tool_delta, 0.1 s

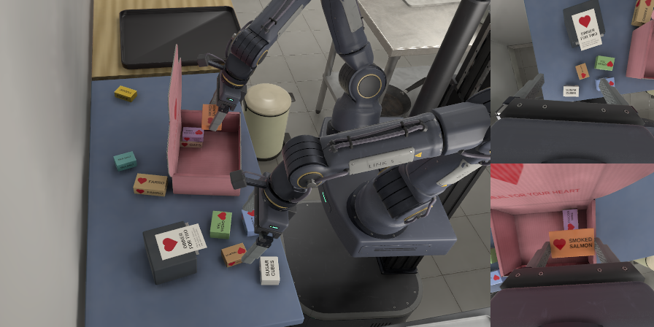R -24 815 910, -35 94 -1, -3 0 100, 84. L 62 753 503, -34 94 1, 2 0 100, 110. Base. Camera 926, 5 74 67, 100 -7 0

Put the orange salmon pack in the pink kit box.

R478482534500500501498 L500500500 B500500500
